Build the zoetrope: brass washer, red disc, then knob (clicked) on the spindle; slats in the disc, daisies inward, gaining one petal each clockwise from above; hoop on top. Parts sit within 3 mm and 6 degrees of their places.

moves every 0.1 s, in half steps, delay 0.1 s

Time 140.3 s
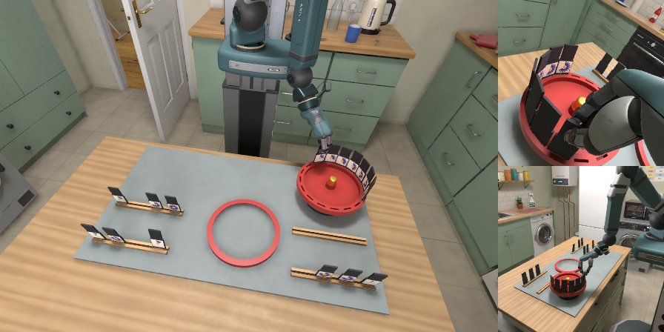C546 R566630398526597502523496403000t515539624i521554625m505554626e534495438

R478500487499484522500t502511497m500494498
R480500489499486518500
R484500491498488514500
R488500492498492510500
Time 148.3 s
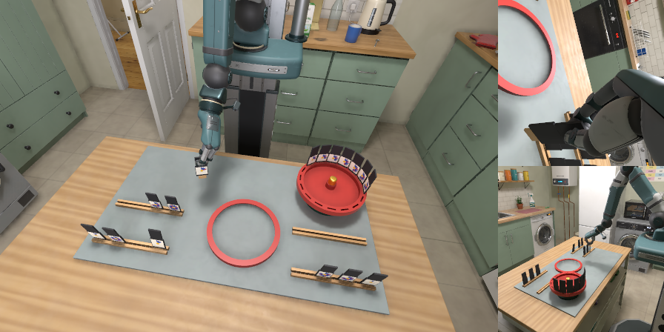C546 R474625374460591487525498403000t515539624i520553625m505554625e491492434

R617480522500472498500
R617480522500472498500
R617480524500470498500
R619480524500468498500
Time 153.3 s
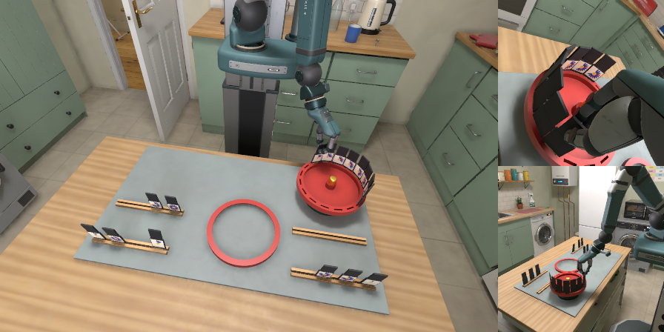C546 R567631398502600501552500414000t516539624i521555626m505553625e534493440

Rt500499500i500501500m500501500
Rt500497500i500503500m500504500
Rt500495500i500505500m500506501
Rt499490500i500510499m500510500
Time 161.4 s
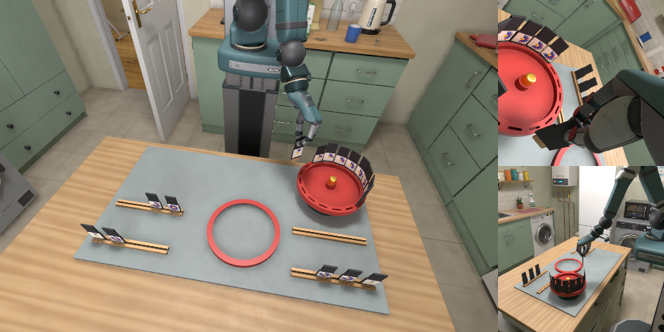C546 R546613388488598486556495418000t515540625i521555625m503553626e519482451

R549526528500486498500
R524542513
R512546504
R506540502
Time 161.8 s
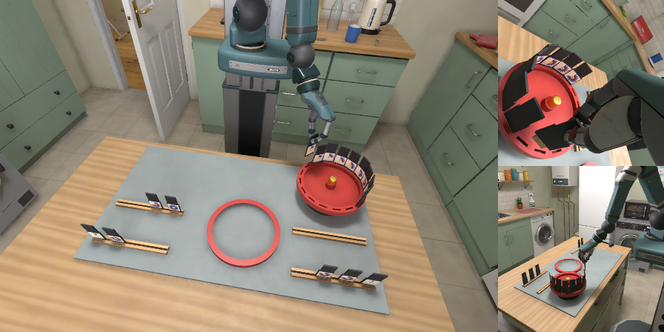C546 R556618394490598485565495424000t515540625i521555625m503553626e525485448

R502522502
hold
hold
R506502500500494504500
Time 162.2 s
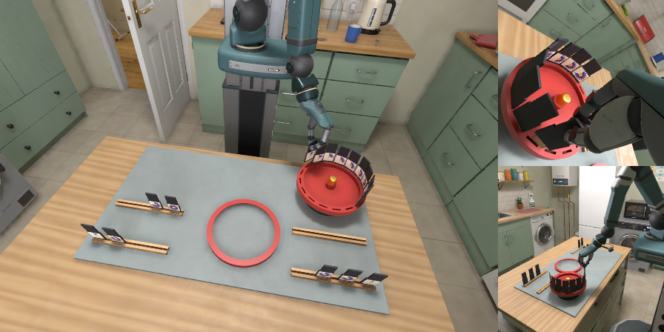C546 R557624394491598485565495424000t515540625i521555625m503553626e528488444

R512506498500490506500
R510508498
R504508500502498502500
R500508500
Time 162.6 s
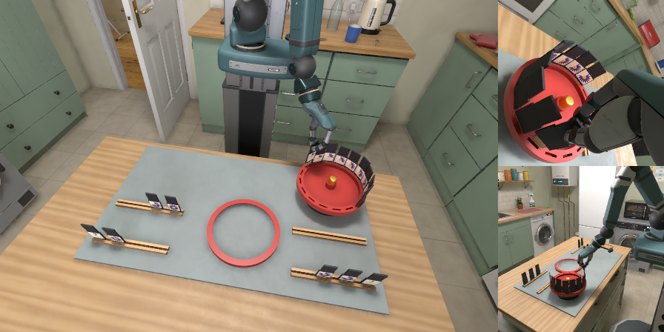C546 R558625394489598484568496427000t515540625i521555625m503553626e529489443

R500510500
R500510500
R500510500
R498510500
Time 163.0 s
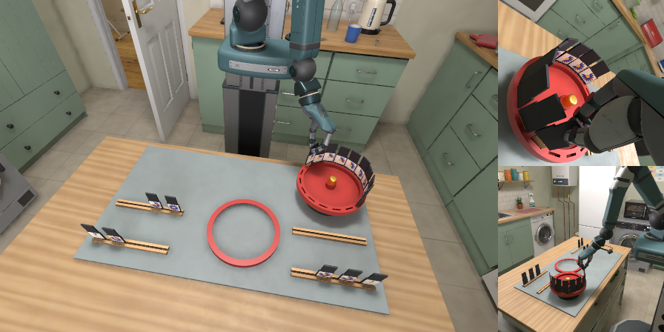C546 R558627394488598485568497427000t515540625i521555625m503553626e530491441

R498510500
R500508500
hold
hold
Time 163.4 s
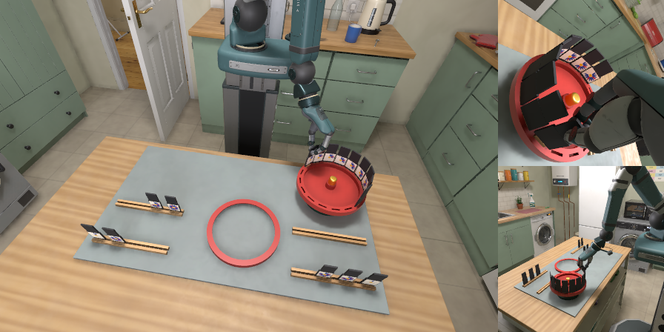C546 R558629394488598485568497427000t515540625i521555625m503553626e531492440

hold
Rt499511496m501494497
hold
hold
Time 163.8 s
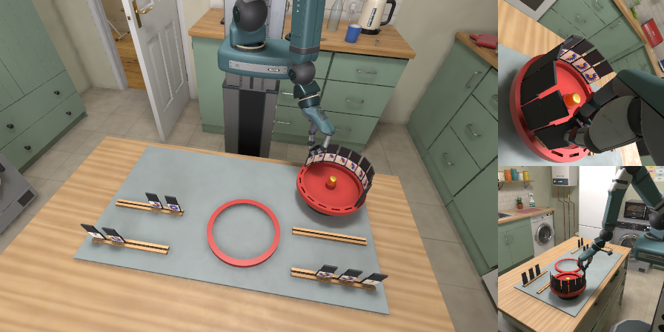C546 R558629394488598485568497427000t515540625i521555625m504553626e531492440

hold
hold
hold
hold
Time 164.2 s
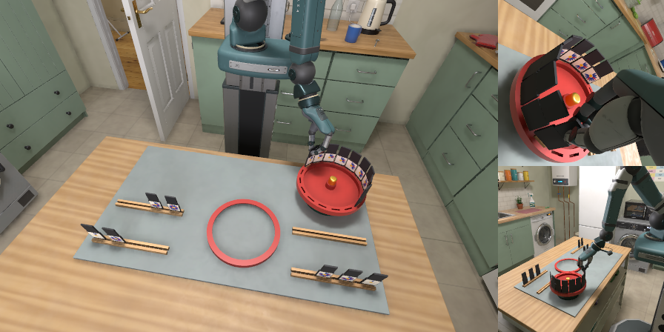C546 R558629394488598485568497427000t515540625i521554625m504553626e531492440

hold
hold
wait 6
R500504500
R500510502500502498500
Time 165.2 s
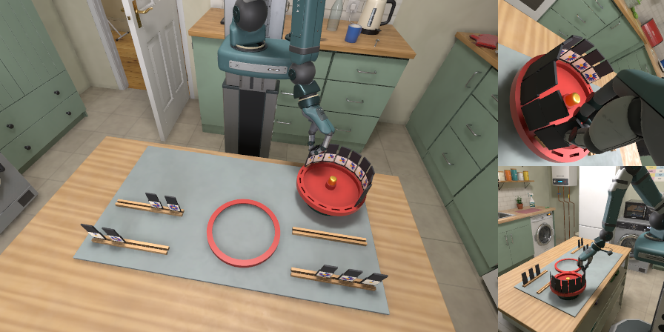C546 R558629394488598485568497427000t515540625i521554625m504553626e531492440

R502508502502504498500
R506504504506506496500
R508500506508510494500
R510498506508512492500
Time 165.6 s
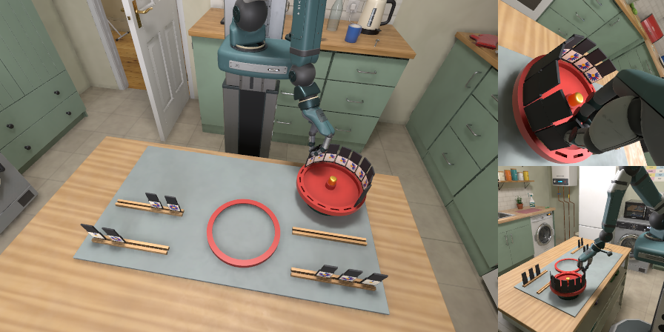C546 R559630395490599488566498425000t515540625i521554625m504553626e532493439

R514498506510514490500
R514500508512516490500
R512500508510514490500
R512500506508512492500
